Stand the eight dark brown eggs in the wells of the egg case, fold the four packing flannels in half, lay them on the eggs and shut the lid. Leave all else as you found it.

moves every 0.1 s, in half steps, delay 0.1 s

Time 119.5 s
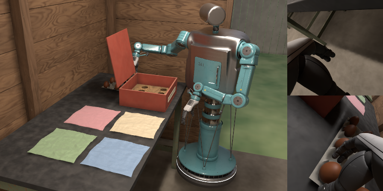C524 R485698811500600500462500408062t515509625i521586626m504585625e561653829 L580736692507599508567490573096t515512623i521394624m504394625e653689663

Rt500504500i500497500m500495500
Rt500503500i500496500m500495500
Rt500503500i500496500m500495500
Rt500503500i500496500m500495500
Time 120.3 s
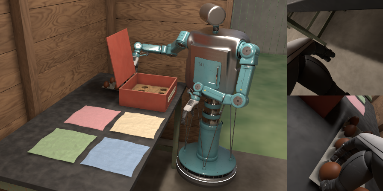C524 R485698811500600500462500408043t515517625i521576626m504574626e561653829 L580736692507599508567490573096t515512623i521394624m504394625e653689663

Rt500505500i500493500m500501500
Rt500501500i500498500m500499500
Rt500504499i500496499m500496500
Rt501507498i500494498
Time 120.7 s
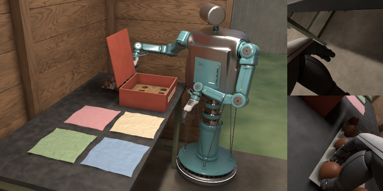C524 R485698811500600500462500408039t515519625i521573626m504574626e561653829 L580736692507599508567490573096t515512623i521394624m504394625e653689663

Rt501508498m500497499
Rt501509499i500493499m500496499
hold
hold
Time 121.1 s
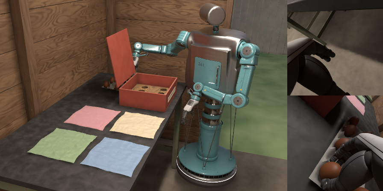C524 R485698811500600500462500408037t515520624i522572626m504573625e561653829 L580736692507599508567490573096t515512623i521394624m504394625e653689663

hold
hold
R500498500 L500496500
R500488500e500496498 L500488500e502488500
R500476502e500488498 L500476500e504472501
